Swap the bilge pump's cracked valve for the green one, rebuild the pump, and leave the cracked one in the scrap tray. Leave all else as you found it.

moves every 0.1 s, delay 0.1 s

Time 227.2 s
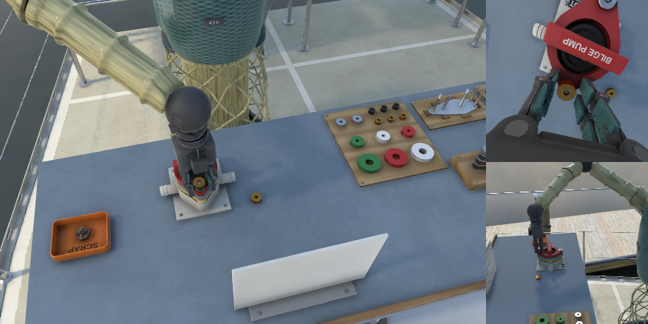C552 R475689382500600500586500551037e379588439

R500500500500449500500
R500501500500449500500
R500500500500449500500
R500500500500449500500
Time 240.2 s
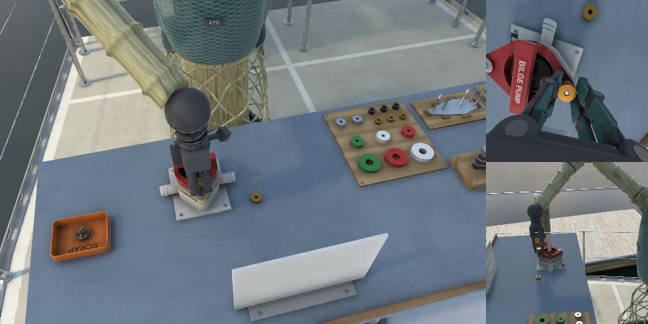C552 R475689382500600500522500403025e398566448

R500500500500500500512
hold
hold
hold
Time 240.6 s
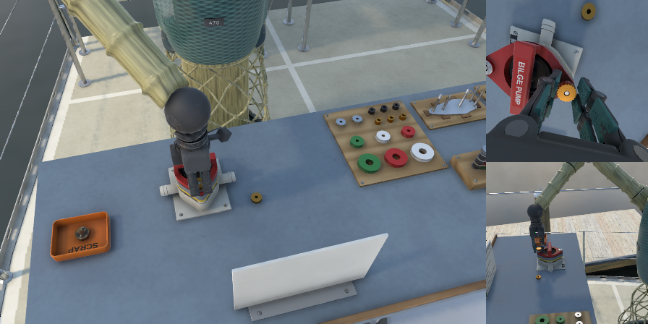C552 R475689382501600500522500403037e398566448

R500500500500497500500
R501500500500485500500
R501500500500471500500
R500500500500459500500
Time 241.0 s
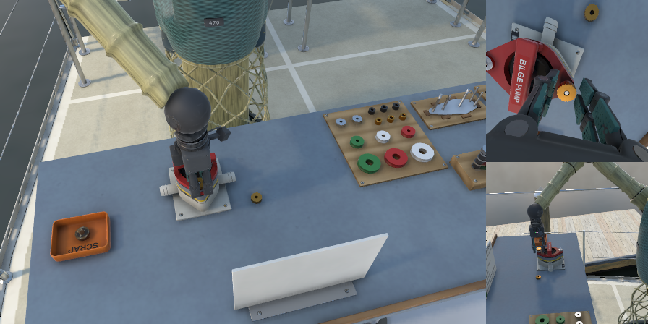C552 R476689382501600500538500407037e395569446

R500500500500452500500
R500500500500450500500
R500500500500449500500
R500500500500449500500
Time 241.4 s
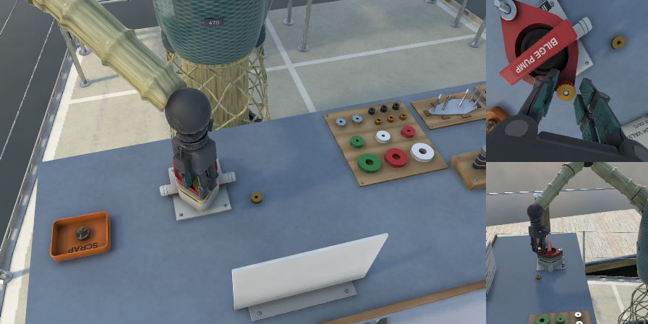C552 R475689382500600500590500456037e386578442

R500500500500449500500
R501500500500449500500
R501500500500450500500
R500500501500449500500
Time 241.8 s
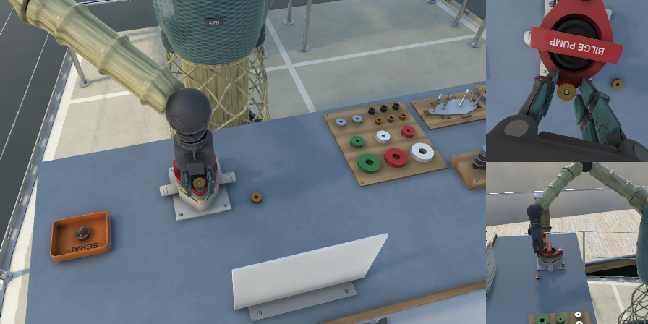C552 R475689382500600500595500531037e380587440

R500500501500449500500
R500500500500450500500
R500500500500449500500
R501500500501449500500
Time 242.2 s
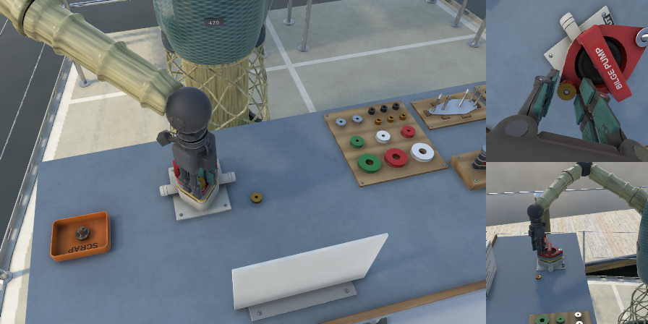C552 R475689382500600500546500589037e375594438

R500500500500449500500
R500500500500450500500
R500500501500449500500
R501500501500449500500
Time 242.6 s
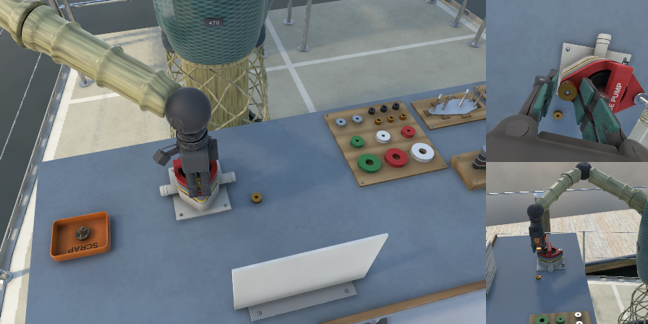C552 R475689382500600500471500596037e373600436

R501500500500449500500
R501500500500450500500
R500500500500450501500
R500499500500449500500
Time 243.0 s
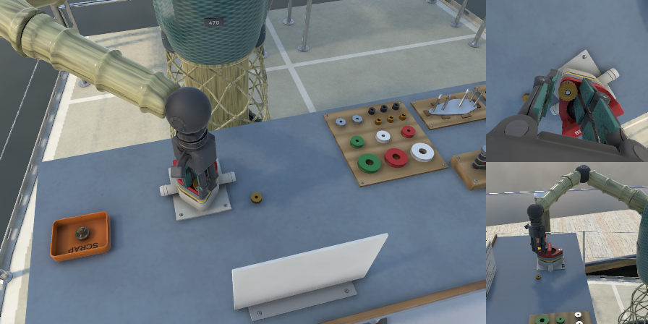C552 R475689382500600500412500548037e371605435

R500500500500449500500
R500501500500449500500
R501500500500450500500
R501500501500455500500
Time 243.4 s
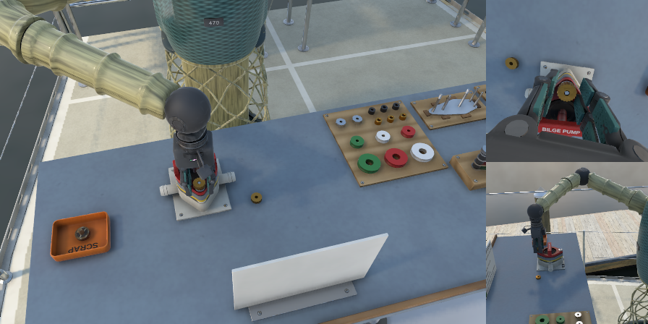C552 R475689382500600500404500473037e369610434

R500500501500464501500
R500499500500479500500
R501499500500493500500
hold
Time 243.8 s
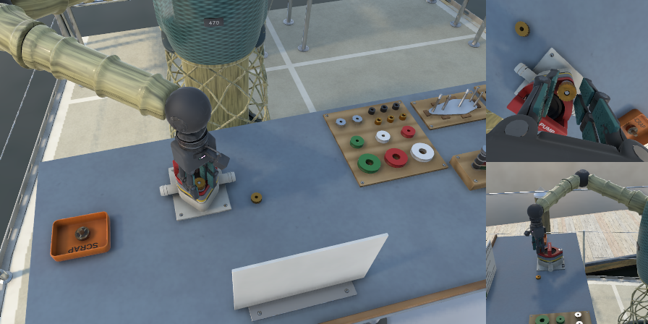C552 R475689382500600500425500434037e369612434

R500500500500500500463
R500500500
hold
hold
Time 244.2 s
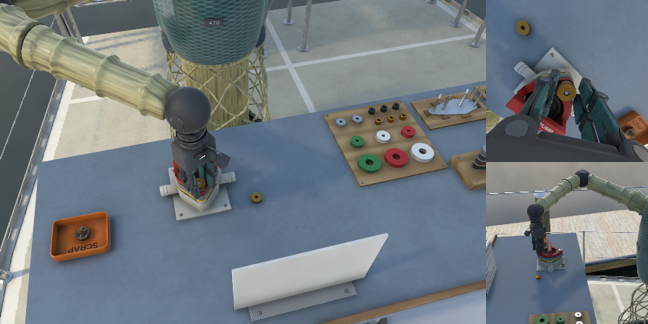C552 R475689382500600500425500434026e369612434

hold
hold
R500500500500515500500
R500500501500532500500
R501500501500542500500e502494501
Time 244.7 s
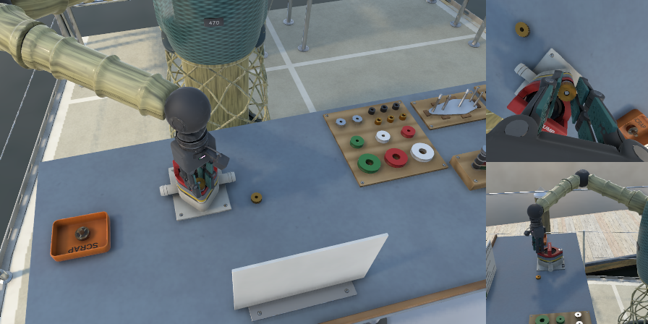C552 R475689382500600500415500447025e369610434

R501500501500548500500
R501500501500551500500
R501500501500551500500
R501500501500551500500
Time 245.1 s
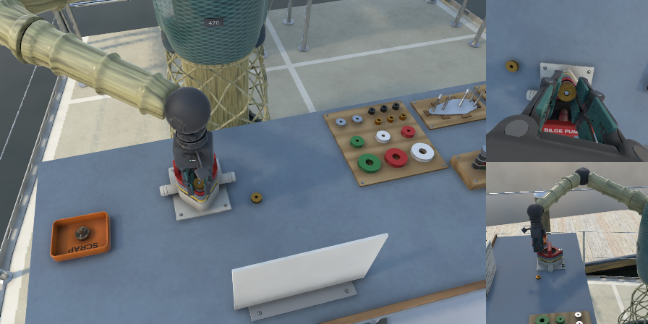C552 R475689382500600500401500517025e370606435

R501501501500551500500
R501501501500551500500
R501501501500551500500
R502501501500551500500e505490502
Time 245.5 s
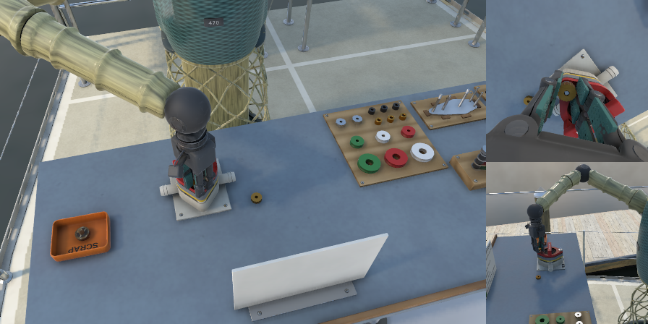C552 R475689382500600500441500581025e372601436

R502501500500551500500
R502501500500550500500
R502501500500550500500
R502501500500551500500
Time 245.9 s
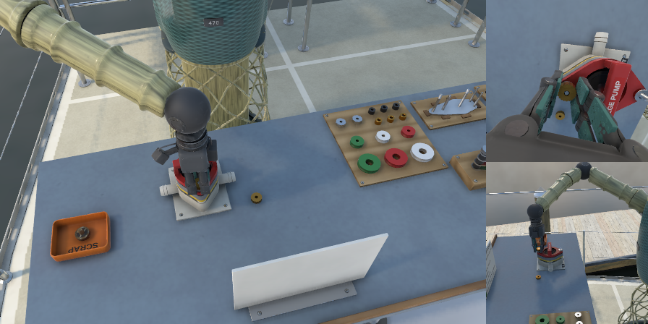C552 R475689382500600500515500599025e375595437

R502501500500551500500
R502501500500551500500
R502501500500551500500
R502501500500551500500
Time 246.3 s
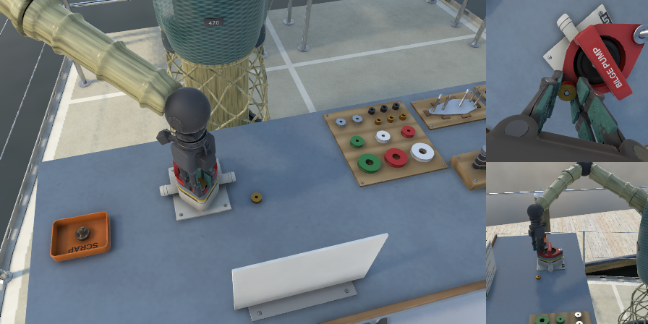C552 R475689382500600500580500560025e379588439

R502501499500551500500
R502501499500551500500
R501501499500551500500
R501501499500551500500
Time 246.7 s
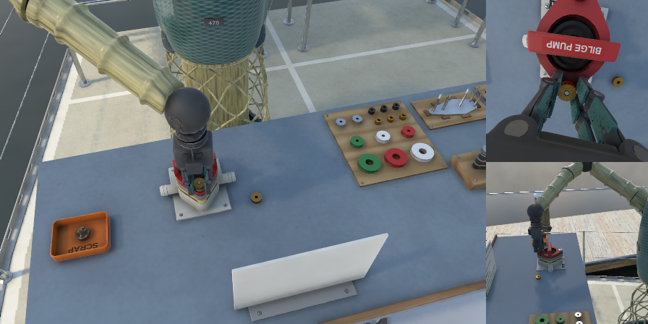C552 R475689382500600501599500487025e384580442

R501501499500551500500
R501501499500552500500
R501501500500550500500
R501501500500544501500
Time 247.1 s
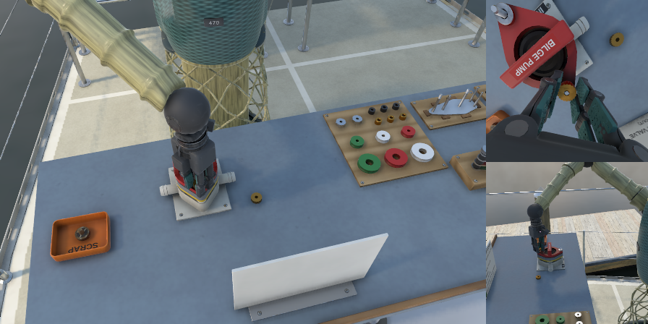C552 R475689382501600500562500421025e392572445

R501501500500536501500
R500501500500521501500
hold
R500501500500501500500
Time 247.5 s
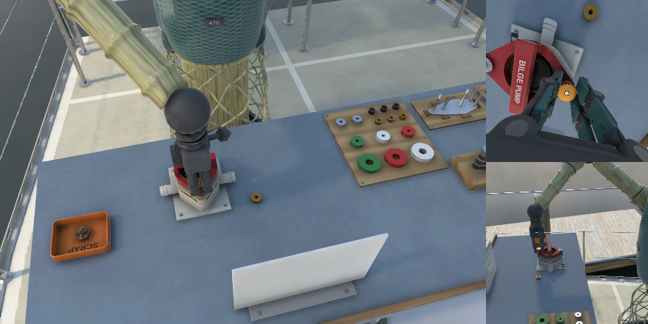C552 R475689382500600500523500403025e396568447

hold
R500501500500500500512
hold
hold
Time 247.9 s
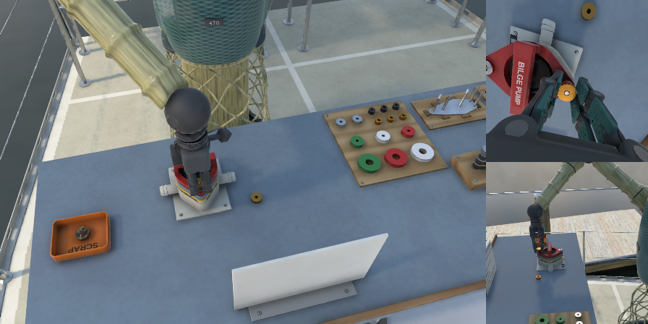C552 R475689382500600500522500402030e397568447

hold
R501499500500497500500
R501499500500484500500
R500500500500470500500
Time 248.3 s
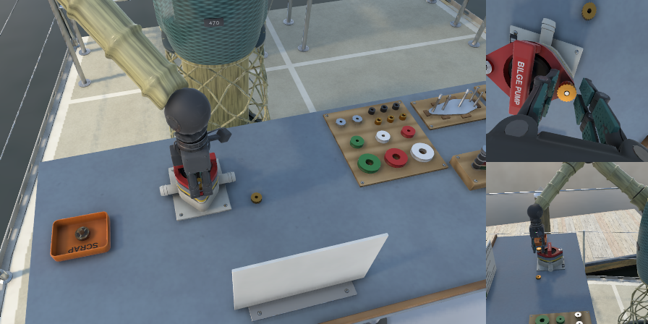C552 R475689382500600500527500404037e395569446

R499500500500460500500
R500500500500453500500
R501500501500450500500
R500500500500449500500
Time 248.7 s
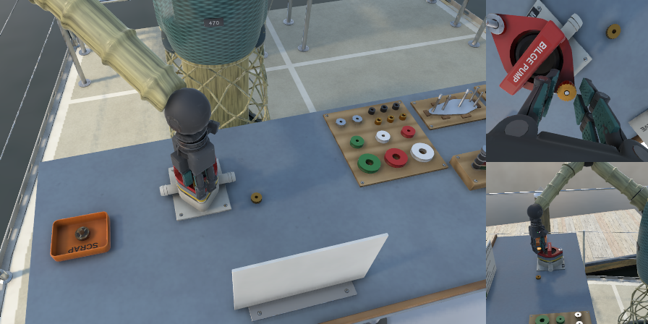C552 R475690382500600500579500439037e387577443

R500500500500449500500
R500500500500450500500
R501500500500449500500
R501500501500449500500
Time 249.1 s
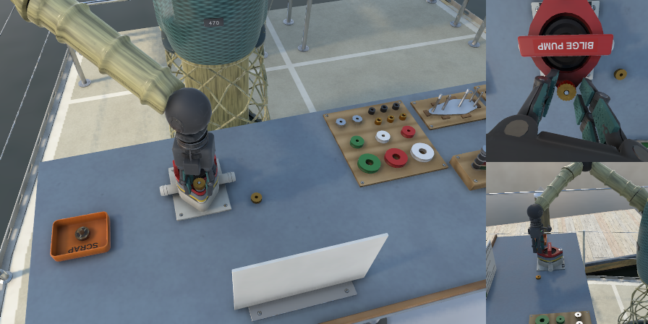C552 R475690382500600500599500512037e381586440

R500500501500450500500
R500500500500449500500
R500500500501450500500
R500500500500450500500
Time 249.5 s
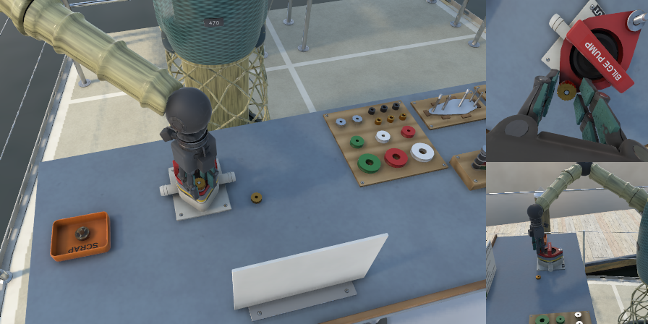C552 R475690382500600500563500578037e376593438

R500500500500449500500
R501500500500449500500
R501501500500449500500
R500500500500450500500
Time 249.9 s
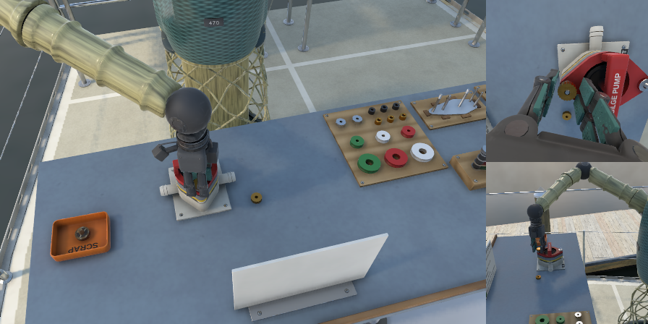C552 R475690382500600500491500600037e373599436

R500500501500450500500
R500500500500449500500
R501500500500449500500
R501500500500450501500
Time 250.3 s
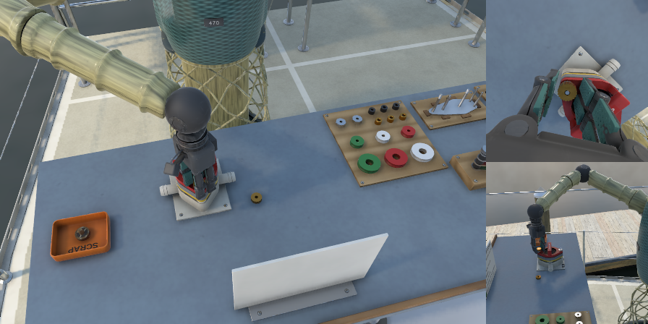C552 R475690382500600500424500565037e371605435

R500499500500450501500
R500500501500450500500
R500500501500449500500
R500500500500450500500
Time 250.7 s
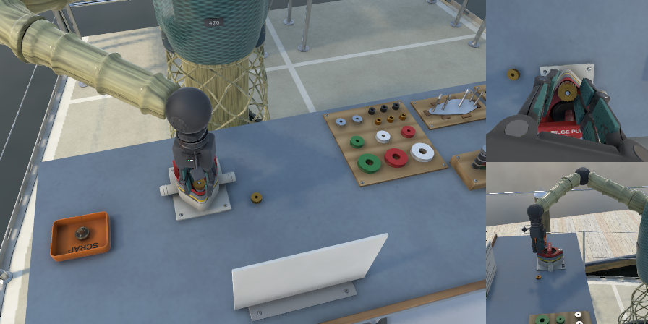C552 R475690382500600500400500494037e369609435

R501500500500455500500
R501500500500465500500
R501499500500480500500
R500500500500493500500
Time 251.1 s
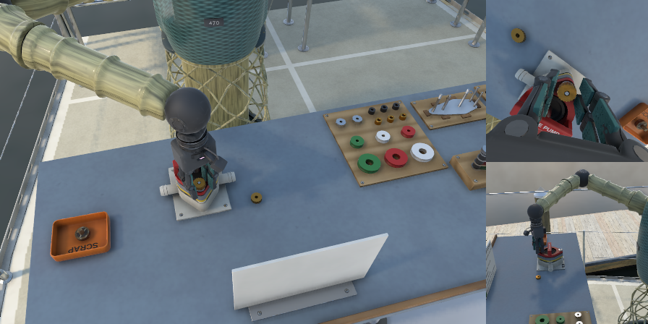C552 R475690382501600500422500438037e368612434

hold
R500500501500500500463
hold
hold
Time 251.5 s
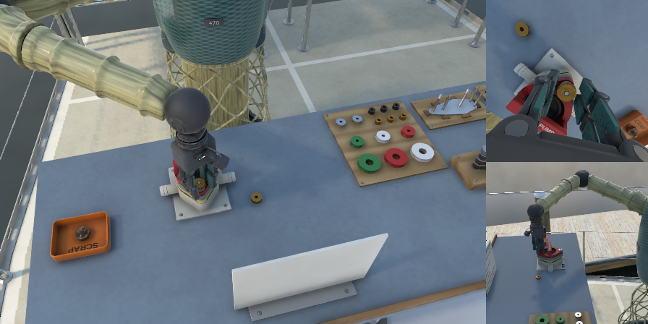C552 R475690382501600500424500436026e368612434

hold
hold
hold
R501500500500515500500
R501500500500531500500
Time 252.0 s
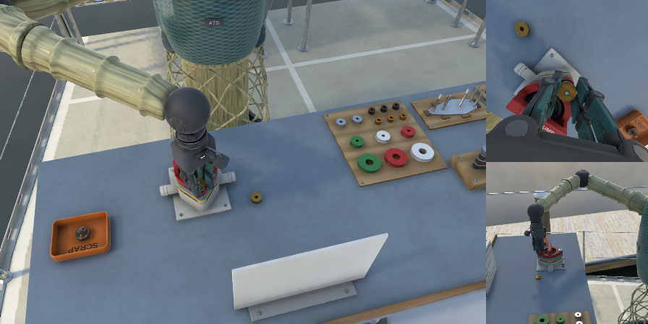C552 R475690382501600500418500443025e368611434

R501500500500542500500e503495500
R501500500500548500500
R501500500500550500500
R501500500500551500500
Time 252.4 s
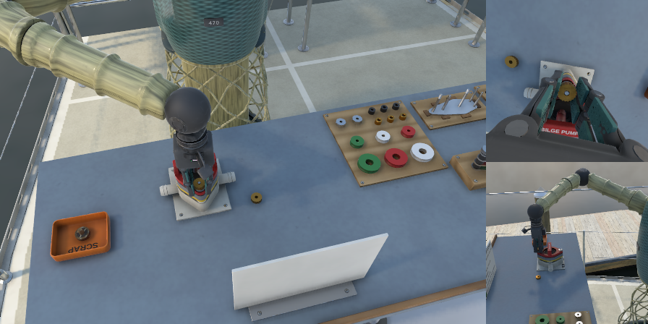C552 R475690382500600499400500508025e370608435

R501500501500550500500
R501500501500550500500
R501500500500550500500
R501500500500551500500
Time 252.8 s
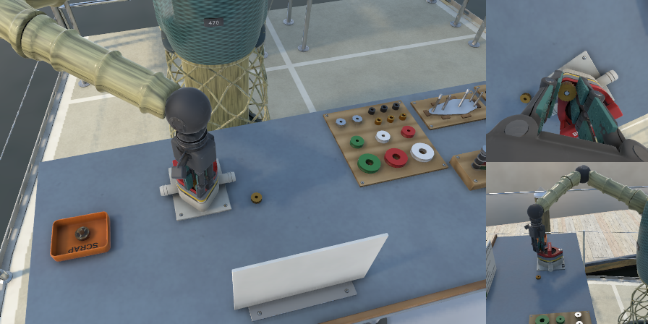C552 R475690382500600500434500575025e372603436

R501500500500551500500
R502500500500550500500
R502500500500550500500
R502500500500551500500
